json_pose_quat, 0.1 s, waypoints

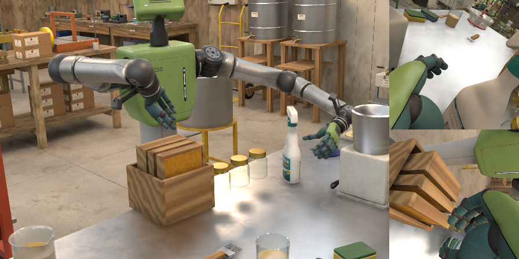R 543 -254 1177, 21 54 -81, -97 19 -13, 33, tips 15 23 124, 21 71 126, 4 71 126, -12 72 122, -28 74 109. L 521 332 980, -44 -77 -46, -87 50 -1, 96, tips 15 28 113, 21 -122 113, 4 -123 115, -13 -123 111, -29 -118 91. Camera 1857 -992 1626, -81 51 -30, 54 84 -4
{"right": {"position": [0.543, -0.254, 1.177], "rotation": [0.269, -0.619, 0.724, 0.142], "gripper": 0.033, "thumb": [0.015, 0.023, 0.124], "index": [0.021, 0.071, 0.126], "middle": [0.004, 0.071, 0.126], "ring": [-0.012, 0.072, 0.122], "little": [-0.028, 0.074, 0.109]}, "left": {"position": [0.521, 0.332, 0.980], "rotation": [0.446, 0.426, -0.742, 0.263], "gripper": 0.096, "thumb": [0.015, 0.028, 0.113], "index": [0.021, -0.122, 0.113], "middle": [0.004, -0.123, 0.115], "ring": [-0.013, -0.123, 0.111], "little": [-0.029, -0.118, 0.091]}}

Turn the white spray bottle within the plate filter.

{"right": {"position": [0.542, -0.254, 1.177], "rotation": [0.266, -0.621, 0.724, 0.142], "gripper": 0.034, "thumb": [0.015, 0.022, 0.124], "index": [0.020, 0.071, 0.126]}, "left": {"rotation": [0.446, 0.425, -0.742, 0.264], "thumb": [0.014, 0.029, 0.114], "ring": [-0.013, -0.124, 0.111], "little": [-0.029, -0.119, 0.090]}}
